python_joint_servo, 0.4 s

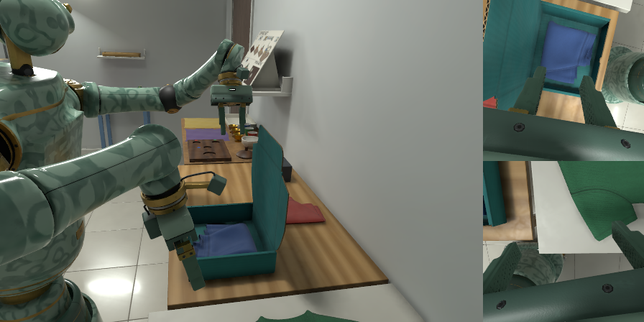R joints 125 71 -111 133 -122 91 -157, 427 -282 200, 25 5 -97, 21 -98 0, 110. L joints 94 24 -52 83 138 -128 15, 556 85 326, 1 -44 -90, -100 -2 0, 42. Torso joints 259. Base. Camera 424 -746 572, 18 91 -37, 98 -17 4
right.servo_j([2.174, 1.247, -1.932, 2.329, -2.129, 1.597, -2.740])
right.gripper.move(0.110)
left.servo_j([1.641, 0.427, -0.904, 1.444, 2.412, -2.230, 0.262])
left.gripper.move(0.042)
torso.move(0.259)
base.move(0.000, 0.000, 0.000)

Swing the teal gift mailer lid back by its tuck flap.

left.servo_j([1.684, 0.433, -0.868, 1.337, 2.464, -2.249, 0.195])
